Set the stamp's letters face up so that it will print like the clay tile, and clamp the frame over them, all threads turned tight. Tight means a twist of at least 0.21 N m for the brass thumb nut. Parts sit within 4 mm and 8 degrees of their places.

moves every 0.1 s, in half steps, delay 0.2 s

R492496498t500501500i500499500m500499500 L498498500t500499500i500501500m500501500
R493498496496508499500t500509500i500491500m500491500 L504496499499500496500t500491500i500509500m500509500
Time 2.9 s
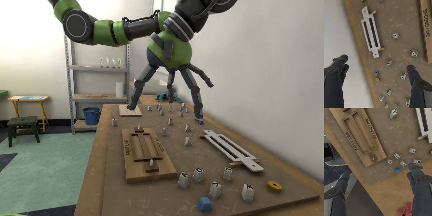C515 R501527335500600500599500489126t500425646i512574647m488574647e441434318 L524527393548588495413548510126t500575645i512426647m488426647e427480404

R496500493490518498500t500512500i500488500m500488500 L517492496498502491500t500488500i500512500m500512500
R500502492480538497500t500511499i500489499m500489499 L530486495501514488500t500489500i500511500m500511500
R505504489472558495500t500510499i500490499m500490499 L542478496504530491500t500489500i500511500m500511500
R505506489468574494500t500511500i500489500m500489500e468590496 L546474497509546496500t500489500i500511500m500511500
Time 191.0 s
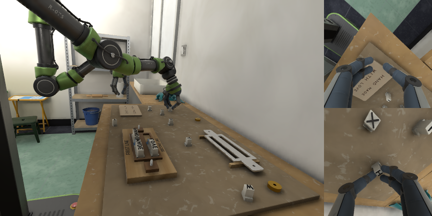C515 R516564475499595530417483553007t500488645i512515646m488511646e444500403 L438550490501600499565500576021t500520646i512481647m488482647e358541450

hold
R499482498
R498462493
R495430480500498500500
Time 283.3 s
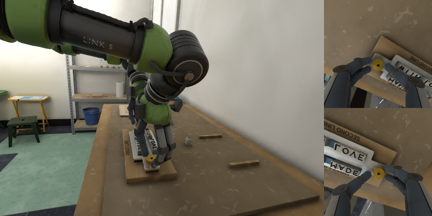C515 R495558335501600501583500444029t500476645i512523646m488523647e431476297 L480558390499600501576502435029t500524645i512477646m488478646e384479396

R498502500500444502500 L499502498499454496500
Rm500495500 L499502498i500504500m500504500
R498502500500496500500t500501500i500499500m500499500 L499502498500496500500t500501500i500504500m500504500
R498502500500514500500t500504498i500497499m500496498 L498502500500514500500t500498499i500501499m500502499
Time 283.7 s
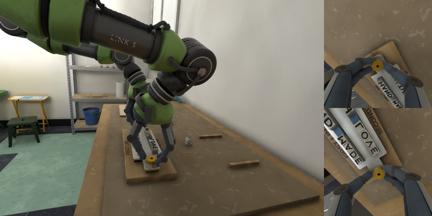C515 R495558335500600501598500482022t500480645i512519647m488519647e436474301 L481558390500600500594500465022t500520645i512481646m488481646e380479396

R498502500500538500500t500508497i500494498m500493498 L498500500500538500500t500494498i500503499m500503499
R498500500500568500500t500510496i500493497m500492497 L498500500500568500500t500495499
R500500500500602500500m500491497 L498498500500602500500
R500500500500628500500i500494498 L497498497500630500500t500495498m500503499
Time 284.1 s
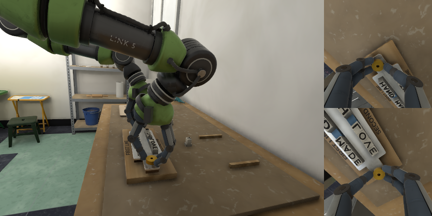C515 R495559335500600500594500465019t500481644i512517646m488518646e435475299 L480559390500600501586500449020t500520645i512483646m488483646e382479396

R498498500500644500500 L497498497500644500500t500493498i500503499m500504499
R498498500500650500500i500495499 L497498497498650501500t500492498m500505499
R498498500502652500500 L496498499498652501500t500491497i500504498m500505498
R498498500502650500500 L496498499498652501500
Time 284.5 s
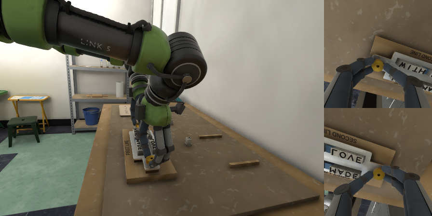C515 R495559335500600499544499410019t500482644i512517646m488518646e424478294 L480559390500600502527502404019t500519644i512483646m488483646e393478397

R498498500502648499500 L496498501498648501500t500491497i500506498m500507498
R498498500502640499500 L496498501499640504500
R498498501503622497500 L496498501499622504500
R498498501503594497500 L496498499501596504500
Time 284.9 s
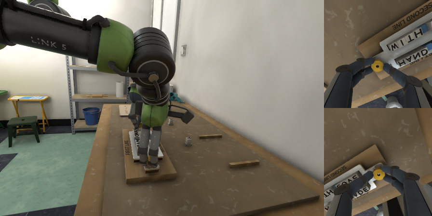C515 R495559335499600499462498407019t500481644i512517646m488518646e411479290 L480559390502600501446501416018t500519644i512484645m488483646e407475398

R499498504503558497500 L496498499500558502500t500494498i500504499m500505498
L496498499500528502500t500495499m500505499
Lt500494499m500506498
L498498500t500493498i500506498m500507498
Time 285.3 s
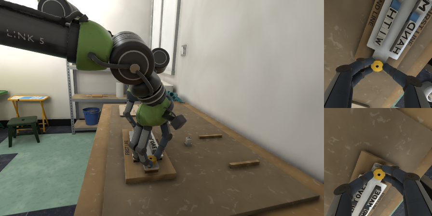C515 R495559335499600501428500431019t500482644i512517646m488519646e407479289 L480559390500600500416500446019t500518644i512483646m488482646e413473397

Lt500492497i500507498m500509497
Rt500507498 Lt500493497m500508497
Rt500503499i500497499m500496499 Lt500497499i500503499m500503499
R498496501500496500500t500499500i500501500m500501500 L498496500500496500500t500501500i500499500m500499500
R498494501500480500500t500498500i500502500m500502500 L498494500500478500500t500502500i500498500m500498500
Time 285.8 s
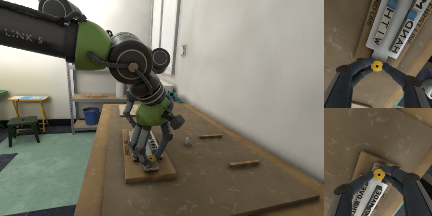C515 R495559335500600501427500432019t500482644i512518646m488519646e406479288 L480559390500600500415500447018t500518644i512483646m488482646e414473397

R498492501500456500500t500497500i500503500m500503500 L498492500500454500500t500503500i500497500m500497500
R496492501498422500500m500502500 L498492500500422498500
R496494501500390498500t500499500 L498494500500392498500t500502500i500498500
R498496501500368498500t500499500i500501500m500501500 L498498500500370498500t500502500i500498500m500499500
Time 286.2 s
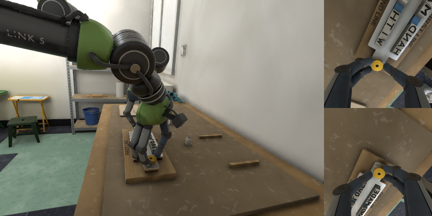C515 R495558335499600500443499418025t500479644i512521646m488522647e408479289 L480558390500600501429500429024t500521645i512480646m488479646e411474397

R498496501502356499500t500499501i500502500 L498498500498356500500m500499500
R500496502502350499500t500498501 L498498500498350500500t500502501i500498501
R498496501502348500500 L498498500498348500500m500499500
R498498500502350500500 L498498500499350498500
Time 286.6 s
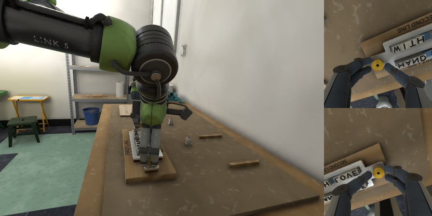C515 R494558335501600499517499402028t500477645i512522646m488522647e418479292 L480558390500600501499501400028t500523645i512478646m488478646e398477398

R496500499501352502500t500499500 L498500500499352498500
R496500499500366502500 L498500500499364496500
R496500499500384502500 L500502500499384496500
R498502500500416502500t500505500i500496500m500495500 L500502498499418496500t500495500i500505500m500505500
